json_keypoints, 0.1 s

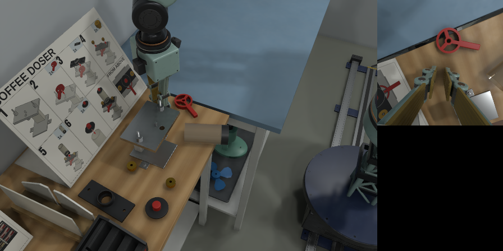R 758 376 828, 0 -1 -100, -87 50 0, 19. Camera 368 1021 1629, 27 -58 -77, -91 -41 0
{"arm": {"points": [758.0, 376.8, 948.0, 774.3, 365.9, 828.0, 740.9, 385.2, 827.9]}}

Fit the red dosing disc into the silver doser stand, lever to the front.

{"arm": {"points": [757.6, 376.3, 948.1, 766.2, 370.6, 828.1, 748.9, 380.6, 828.1]}}
